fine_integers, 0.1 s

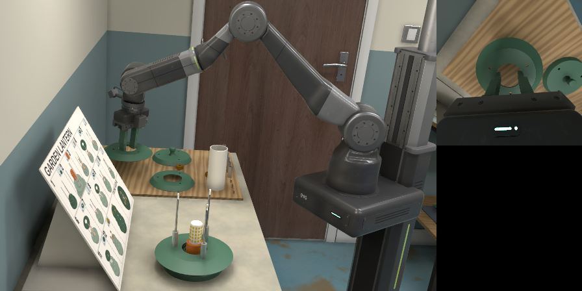R 550 -473 905, 4 -10 -99, -92 -39 0, 36. Base. Camera 1223 917 1478, -56 -76 -34, -82 56 9
54958,-47277,90536,25717,-16947,1342,3645,0,0,0

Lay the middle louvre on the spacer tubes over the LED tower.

56011,-41033,92735,27233,-14561,1404,4469,-9,12,-1
